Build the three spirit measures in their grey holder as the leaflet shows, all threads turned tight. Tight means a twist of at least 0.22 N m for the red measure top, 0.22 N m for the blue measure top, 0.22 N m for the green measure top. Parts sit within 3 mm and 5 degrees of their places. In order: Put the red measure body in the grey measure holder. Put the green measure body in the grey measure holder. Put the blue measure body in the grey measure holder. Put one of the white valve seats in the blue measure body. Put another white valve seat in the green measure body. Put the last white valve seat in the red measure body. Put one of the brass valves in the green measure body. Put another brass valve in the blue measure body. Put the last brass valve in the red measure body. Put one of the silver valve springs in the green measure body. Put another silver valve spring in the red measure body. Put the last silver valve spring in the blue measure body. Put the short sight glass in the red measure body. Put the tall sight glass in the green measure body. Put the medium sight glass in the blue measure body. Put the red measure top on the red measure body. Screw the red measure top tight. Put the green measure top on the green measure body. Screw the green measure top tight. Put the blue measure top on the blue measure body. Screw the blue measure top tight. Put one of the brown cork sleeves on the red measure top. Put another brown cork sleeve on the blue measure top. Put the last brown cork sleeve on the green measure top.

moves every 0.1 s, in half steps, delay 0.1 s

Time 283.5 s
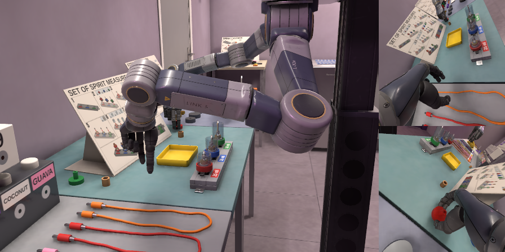C516 R485604620500600500491500400036t515520624i523572625m506571625r490540561l479540556e554534630 L473576444500600499526499404046t515484624i524423625m506423625r490460566l478461560e550543406

R502472500e502484508
R504472500r500501497l500501498e503482510
R504478500
R502486500
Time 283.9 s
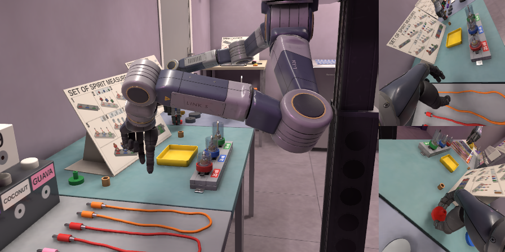C516 R485598620500600500491500400036t515520624i523572625m506571625r490541558l479540553e556530632 L473576444500600499526499404046t515484624i524423625m506423625r490460566l478461560e550543406

Rr499501498l500501498
hold
hold
R505494482498496500500r500502499
R508486462498492502500
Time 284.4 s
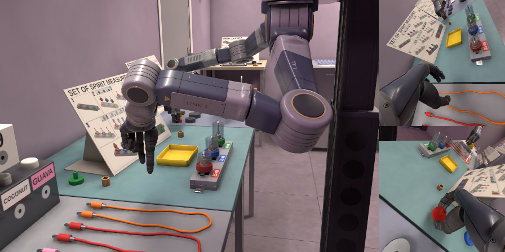C516 R485598620500600500492500400036t515520624i523572625m506571625r490541556l478541551e556530632 L473576444500600499526499404046t515484624i524423625m506423625r490460566l478461560e550543406

R509484441500490502500
R512484425500490500500
R513482411500488500500e500500500
R513480403500486500500e492496498
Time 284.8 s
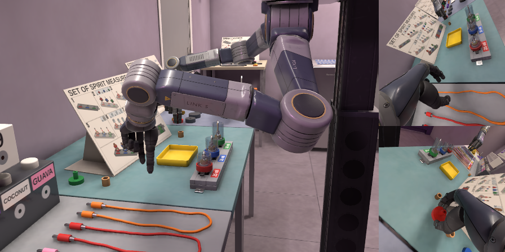C516 R487594605500600500500500400036t515520624i523572625m506571625r490543556l478541551e558531633 L473576444500600499526499404046t515484624i524423625m506423625r490460566l478461560e550543406

R515482401500486500500e488504493
R517482401498486500500e483508489
R517482401498488500500e479502489
R517482399500490500500e475500487
